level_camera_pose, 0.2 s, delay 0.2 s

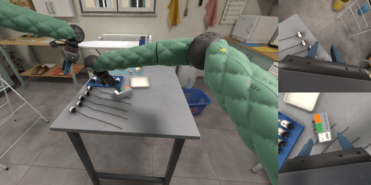R -146 417 656, 40 86 30, 63 -2 -78, 80. L -416 295 643, -47 87 -15, -58 -17 79, 41. Camera 502, 0 57 82, 100 0 0
R463604414540586530563498422080 L396574411453587485442483579041

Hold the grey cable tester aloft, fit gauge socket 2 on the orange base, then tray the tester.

R466614416
